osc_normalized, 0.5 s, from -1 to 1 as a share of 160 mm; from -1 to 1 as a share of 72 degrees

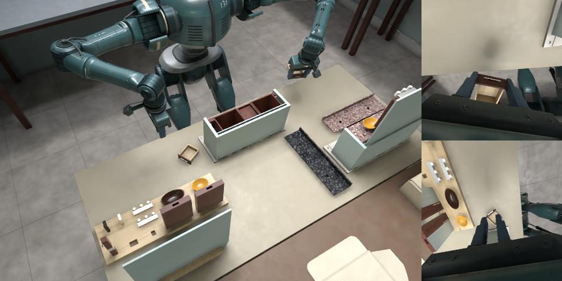R 399 -337 210, 0 0 -100, -100 -1 0, 18. L 330 324 128, -24 10 -96, -35 -94 -1, 60. Base. Camera 1047 -494 1039, -52 28 -81, 48 88 0

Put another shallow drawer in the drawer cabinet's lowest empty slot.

[0.000, 0.000, 0.000, 0.000, 0.000, 0.000, 0.66, -0.121, -0.518, 0.000, 0.016, 0.016, -0.610, 0.02, 0.000, 0.000, 0.000]
